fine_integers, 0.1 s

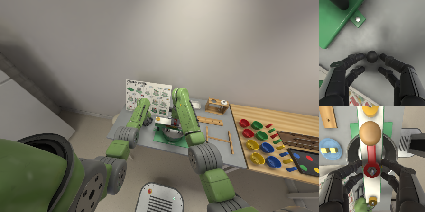R 541 -1 187, 0 0 -100, -100 -1 0, 43, tips 18 -30 147, 18 30 147, -18 30 147, -18 -30 147. L 587 243 15, 0 0 -100, -70 71 0, 34, tips 19 25 146, 18 -25 147, -18 -25 146, -18 24 146. Base. Camera 111 18 831, 64 14 -75, 22 -98 0
54126,-96,18701,22282,-22126,13,4337,1842,-2963,14689,1842,2974,14683,-1842,2974,14683,-1842,-2977,14685,58686,24332,1543,11963,-29016,-57,3442,1876,2529,14621,1842,-2512,14656,-1842,-2461,14647,-1842,2406,14614,0,0,0

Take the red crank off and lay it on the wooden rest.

54091,-79,18653,22281,-22122,12,4120,1842,-2667,14688,1842,2678,14682,-1842,2678,14682,-1842,-2680,14684,58687,24333,1541,11964,-29017,-60,3398,1880,2510,14593,1842,-2476,14648,-1842,-2437,14605,-1842,2442,14623,2,6,1
